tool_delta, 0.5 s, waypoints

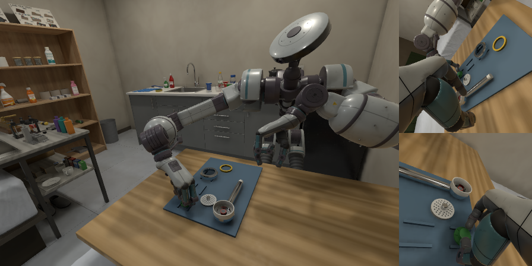R -84 459 519, 2 100 -3, 61 -4 -79, 9, tips 24 36 134, 26 77 135, 9 54 92. L 221 343 566, -16 88 -44, 96 3 -29, 25, tips 21 -27 153, 22 -89 155, 8 -54 93. Camera 485, -3 36 93, 100 7 0

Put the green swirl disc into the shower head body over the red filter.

R500500499500500499491t500502498i500496498m500499496 L500500500500500500499t500501500i499500500m500500500
